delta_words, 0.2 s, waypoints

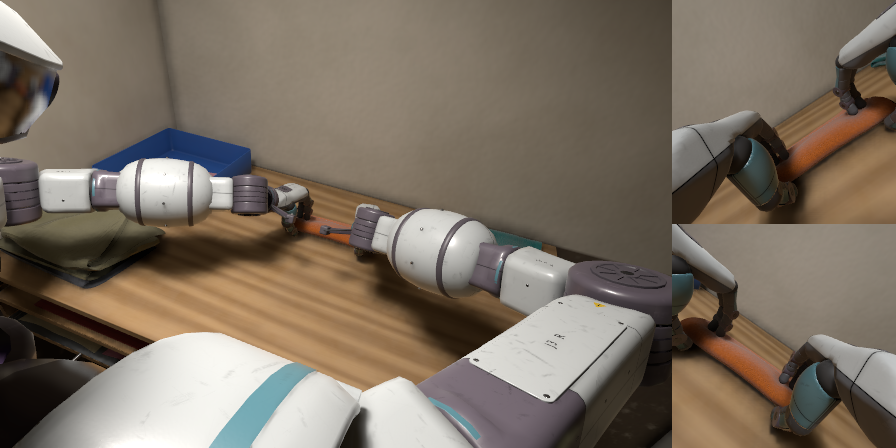R 124 651 832, 3 95 32, 20 -32 93, 40, tips 21 28 153, 30 88 154, 5 89 154. L -48 650 897, 17 95 28, -40 32 -86, 40, tips 21 -28 153, 30 -89 155, 6 -89 155. Base. Camera 683, 5 58 81, 100 -9 0

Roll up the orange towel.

R right 0 tipnear 1 open 1t500500500i500500501m500500500 L right 0 tipnear 1 tipleft 1t500500500i500500500 B500500500
